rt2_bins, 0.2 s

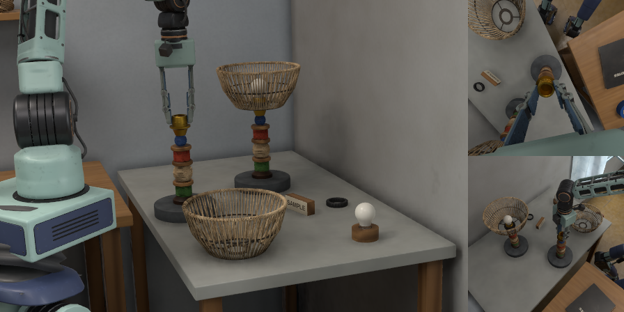R 490 43 997, 0 -1 -100, -63 77 0, 38. Base. Camera -962 -1171 1350, 79 57 -24, 58 -81 -4

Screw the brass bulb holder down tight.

0 128 128 128 128 128 128 203 128 128 128
